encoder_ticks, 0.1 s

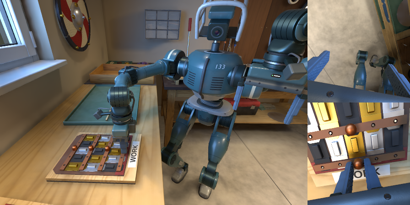R joints 86 19 -79 62 -98 97 96, 582 -122 46, 0 0 -100, -80 -60 0, 22. L joints 143 47 -120 99 -55 96 -135, 415 243 250, 0 0 -100, 0 -100 0, 110. Torso joints 244. Base. Camera 874 202 455, -74 -50 -46, -57 82 2
3024,2259,1153,2751,933,3151,3139,22,3674,2578,685,3177,1425,3145,515,110,244,0,0,2048

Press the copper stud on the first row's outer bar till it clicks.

3034,2258,1157,2750,938,3162,3139,22,3674,2578,685,3177,1425,3145,515,110,244,0,0,2048
